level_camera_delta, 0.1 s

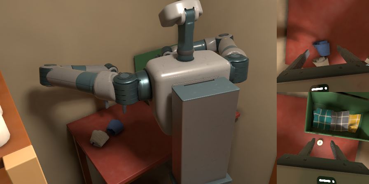R 128 812 1453, -3 98 17, 86 -6 50, 68. L -202 835 1249, 0 100 -2, 85 -1 -52, 123. Base. Camera 980, -4 50 86, 100 7 0

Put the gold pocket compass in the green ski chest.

R508534475501500502500 L489516488501500500503 B500500500
